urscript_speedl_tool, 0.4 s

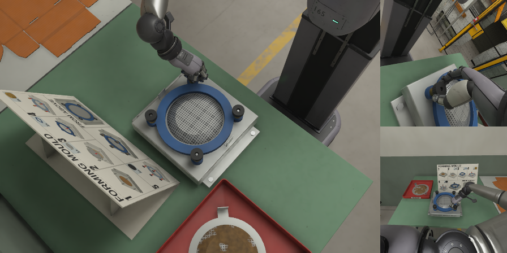R -22 899 539, 0 100 0, 92 0 -40, 24, tips 12 21 104, 19 57 105, 9 58 104, -9 34 52. Base. Camera 991, -3 92 39, 100 3 0

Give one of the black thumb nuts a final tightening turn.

speedl(in_tool([0.001, -0.001, -0.001, 0.01, -0.01, 1.77]), a=5)
rq_move(227)
set_thumb([-0.005, -0.059, 0.043])
set_index([0.005, 0.037, 0.018])
set_middle([-0.001, 0.033, 0.018])
set_ring([0.000, 0.003, -0.006])
set_base([0.000, 0.000, 0.000])
